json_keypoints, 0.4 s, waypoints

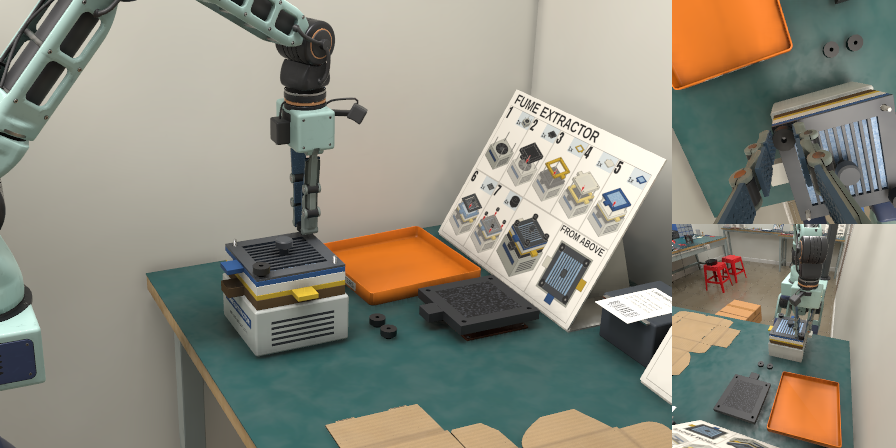R 541 113 157, 0 0 -100, 0 -100 0, 23. Base. Camera -48 -1367 806, 37 85 -38, 92 -39 1
{"arm": {"points": [541.3, 113.1, 277.0, 541.4, 135.1, 157.1, 541.4, 91.7, 157.0]}, "base": [0.0, 0.0, 0.000]}

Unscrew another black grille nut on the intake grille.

{"arm": {"points": [541.0, 113.0, 277.0, 540.4, 132.7, 157.1, 542.4, 94.2, 157.0]}, "base": [-0.1, -0.2, 0.000]}
